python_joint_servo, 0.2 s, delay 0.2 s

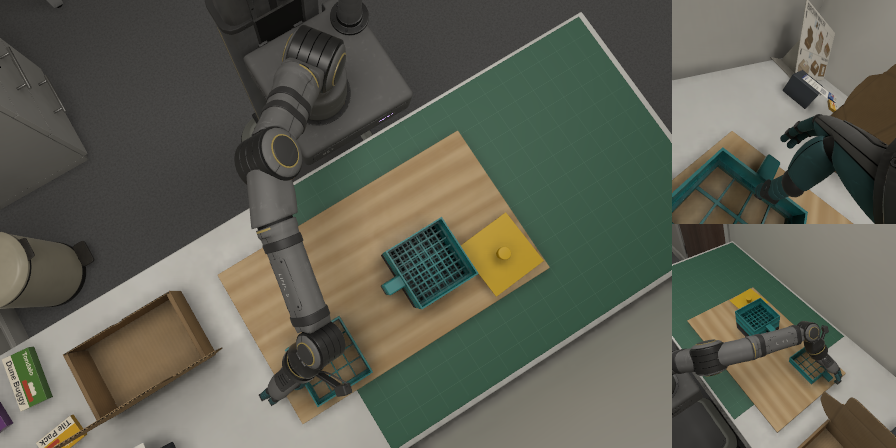R joints -126 -61 -127 58 -83 65 95, 571 -366 70, 21 0 -98, 0 -100 0, 62, tips 13 2 104, 18 76 106, 3 77 105. Torso joints 478. Base. Camera 461 -194 1045, -12 7 -99, 52 85 0
arm.servo_j([-2.191, -1.059, -2.224, 1.017, -1.448, 1.131, 1.664])
arm.gripper.move(0.062)
arm.move_thumb(0.013, 0.002, 0.104)
arm.move_index(0.018, 0.076, 0.106)
arm.move_middle(0.003, 0.077, 0.105)
torso.move(0.478)
base.move(0.000, 0.000, 0.000)

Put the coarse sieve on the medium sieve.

arm.servo_j([-2.184, -1.091, -2.217, 1.037, -1.490, 1.116, 1.699])
arm.gripper.move(0.052)
arm.move_thumb(0.013, 0.007, 0.104)
arm.move_index(0.018, 0.072, 0.106)
arm.move_middle(0.003, 0.072, 0.105)
